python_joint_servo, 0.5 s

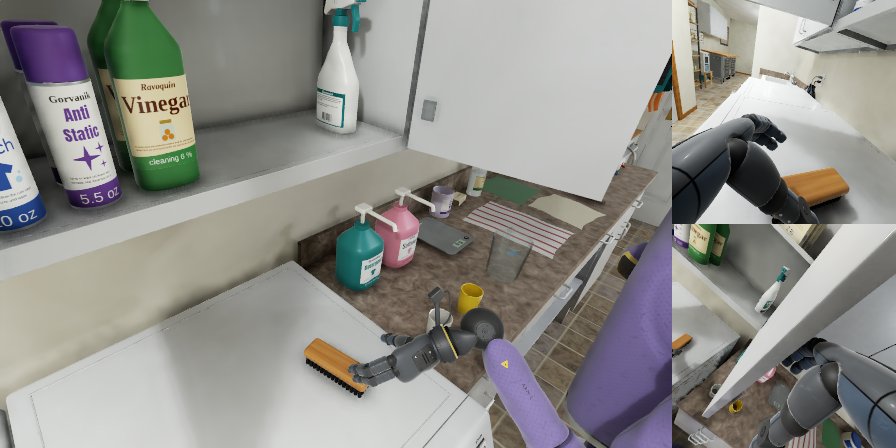R joints 164 -15 -87 30 -65 115 -129, 282 54 1664, 0 0 -100, 100 0 0, 83, tips 17 -11 104, 26 92 107, 7 92 107. L joints 5 13 5 124 -33 -85 109, 456 447 1104, 79 16 -59, 19 -98 0, 83, tips 17 11 104, 26 -92 107, 7 -92 107. Torso joints 492. Camera 179 836 1670, 61 -60 -52, -68 -73 5
right.servo_j([2.862, -0.257, -1.527, 0.527, -1.139, 2.013, -2.244])
right.gripper.move(0.083)
right.move_thumb(0.017, -0.011, 0.104)
right.move_index(0.026, 0.092, 0.107)
right.move_middle(0.007, 0.092, 0.107)
left.servo_j([0.086, 0.229, 0.092, 2.158, -0.569, -1.480, 1.898])
left.gripper.move(0.083)
left.move_thumb(0.017, 0.011, 0.104)
left.move_index(0.026, -0.092, 0.107)
left.move_middle(0.007, -0.092, 0.107)
torso.move(0.492)

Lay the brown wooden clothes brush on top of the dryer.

right.servo_j([2.861, -0.259, -1.527, 0.524, -1.140, 2.013, -2.246])
left.servo_j([0.082, 0.216, 0.065, 2.422, -0.599, -1.704, 1.767])
left.move_thumb(0.017, 0.012, 0.104)
